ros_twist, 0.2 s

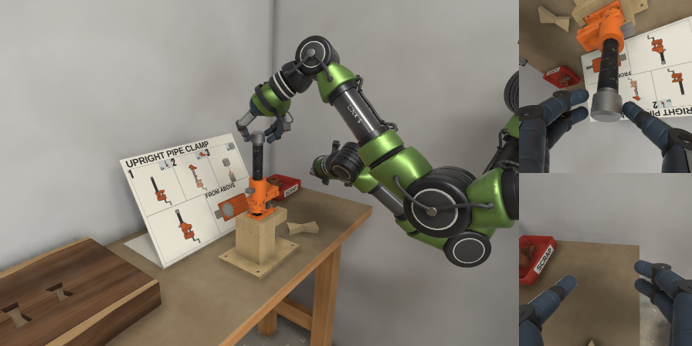R 473 -463 160, -27 -80 -53, -95 32 -1, 66, tips 0 -42 146, 12 41 147, -12 41 147. L 691 -240 341, 27 -55 -79, 89 46 -1, 38, tips 0 28 144, 12 -27 146, -12 -27 146. Base. Camera 611 558 528, 9 -94 -33, -100 -10 1

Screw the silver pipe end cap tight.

right_twist: {linear: {x: 0.000, y: 0.000, z: 0.000}, angular: {x: 0.00, y: 0.00, z: 0.00}}
right_gripper: {position: 0.066}
right_thumb: {thumb_x: 0.000, thumb_y: 0.000, thumb_z: 0.000}
right_index: {index_x: 0.000, index_y: 0.000, index_z: 0.000}
right_middle: {middle_x: 0.000, middle_y: 0.000, middle_z: 0.000}
left_twist: {linear: {x: -0.007, y: -0.005, z: -0.003}, angular: {x: 0.01, y: 0.01, z: 1.74}}
left_gripper: {position: 0.040}
left_thumb: {thumb_x: 0.000, thumb_y: 0.000, thumb_z: 0.000}
left_index: {index_x: 0.000, index_y: -0.004, index_z: 0.005}
left_middle: {middle_x: 0.000, middle_y: -0.005, middle_z: 0.000}
cmd_vel: {linear: {x: 0.000, y: 0.000}, angular: {z: 0.00}}
